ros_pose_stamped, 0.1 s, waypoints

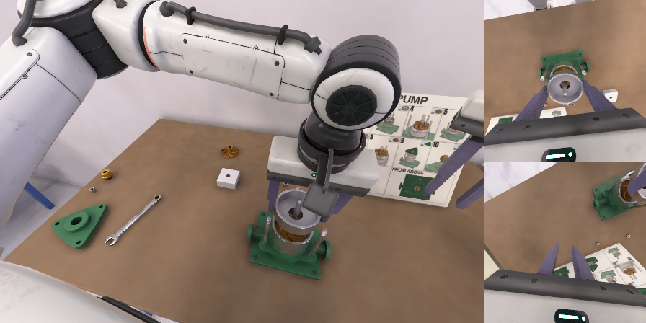R 483 -240 204, 0 0 -100, 42 91 0, 34. L 383 5 162, 17 2 -98, -12 99 0, 87. Base. Head 21 43. Camera 148 30 479, 69 26 -68, 36 -93 0
right_pose: {position: {x: 0.4827, y: -0.2405, z: 0.2035}, orientation: {x: -0.215, y: -0.977, z: 0.002, w: 0.001}}
right_gripper: {position: 0.0339}
left_pose: {position: {x: 0.3833, y: 0.0049, z: 0.1616}, orientation: {x: -0.060, y: 0.994, z: 0.006, w: 0.087}}
left_gripper: {position: 0.0868}
base: {forward: 0.0000, left: 0.0000, turn_left: 0.000}
head: {pan: 0.366, tilt: 0.743}

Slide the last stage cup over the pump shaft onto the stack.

right_pose: {position: {x: 0.4825, y: -0.2413, z: 0.2039}, orientation: {x: -0.212, y: -0.977, z: -0.001, w: 0.000}}
left_pose: {position: {x: 0.3831, y: 0.0048, z: 0.1320}, orientation: {x: -0.059, y: 0.994, z: 0.005, w: 0.089}}
left_gripper: {position: 0.0767}
base: {forward: 0.0001, left: 0.0000, turn_left: 0.000}
head: {pan: 0.362, tilt: 0.743}
